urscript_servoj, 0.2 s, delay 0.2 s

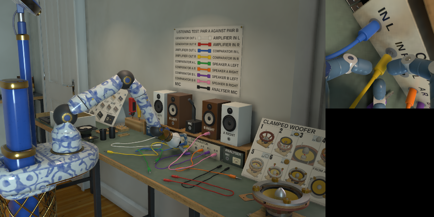R joints 16 56 -2 99 -27 -34 75, 718 -139 30, 84 0 -55, 27 -87 42, 23, tips 0 -20 132, 16 10 132, -17 9 132. Torso joints 528. Base. Camera -593 -1501 642, 63 75 -20, 77 -64 0
servoj([0.2721, 0.9760, -0.0361, 1.7310, -0.4717, -0.5942, 1.3133])
rq_move(214)
set_thumb([0.000, -0.020, 0.132])
set_index([0.016, 0.010, 0.132])
set_middle([-0.017, 0.009, 0.132])
set_torso([0.528])
set_base([0.000, 0.000, 0.0000])

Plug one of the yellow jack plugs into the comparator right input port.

servoj([0.2666, 0.9758, -0.0398, 1.7327, -0.4575, -0.5943, 1.3096])
rq_move(237)
set_thumb([0.000, -0.013, 0.132])
set_index([0.010, 0.006, 0.132])
set_middle([-0.011, 0.006, 0.133])
